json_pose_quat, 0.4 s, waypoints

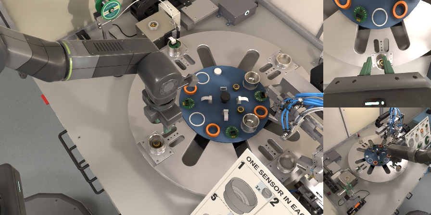R 613 30 76, 0 0 -100, 25 -97 0, 30. Base. Camera 479 -371 877, 16 48 -86, 93 -36 -3
{"arm": {"position": [0.613, 0.030, 0.076], "rotation": [0.000, -0.992, -0.126, 0.000], "gripper": 0.030}, "base": [0.000, 0.000, 0.000]}

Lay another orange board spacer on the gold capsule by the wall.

{"arm": {"position": [0.691, 0.098, 0.076], "gripper": 0.057}}
